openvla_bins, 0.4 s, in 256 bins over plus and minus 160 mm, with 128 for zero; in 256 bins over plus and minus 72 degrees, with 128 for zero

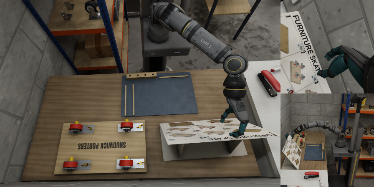R 312 117 573, -20 72 66, 32 69 -65, 43, tips 13 11 104, 20 67 105, 6 67 105. Base. Camera 890, -5 -44 -90

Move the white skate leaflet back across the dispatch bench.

128 128 129 128 128 128 138 128 128 128 128 128 128 128 128 128 128 128 128
